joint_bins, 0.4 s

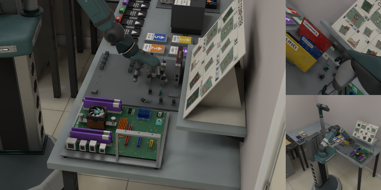R joints -81 48 98 -10 0, 150 634 66, 2 10 -99, 16 98 11, 71, tips 15 -12 123, 16 105 124, 6 43 74. Torso joints 624. Base. Camera 1537 563 1040, -80 2 -60, 1 100 2

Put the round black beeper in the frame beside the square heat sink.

128 130 127 127 128 125 128 142 129 128 116 129 128 128 128 128 128 128 128
